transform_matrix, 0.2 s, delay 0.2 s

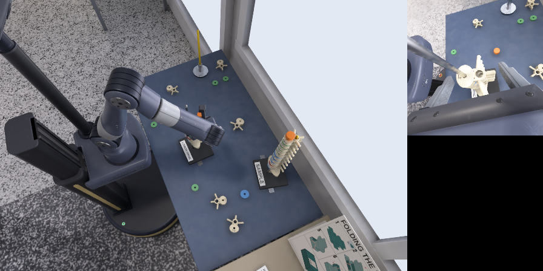R 397 -70 275, -8 66 -75, 99 11 0, 91. Base. Camera 253 -581 1287, 14 40 -91, 92 -39 -3
matrix: -0.084 0.993 -0.078 0.397 0.741 0.114 0.662 -0.070 0.667 -0.003 -0.745 0.275; gripper: 0.091
base: 0.000 0.000 0.000

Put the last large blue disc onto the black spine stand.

matrix: -0.022 1.000 -0.020 0.417 0.740 0.030 0.671 -0.146 0.672 0.000 -0.741 0.275; gripper: 0.060
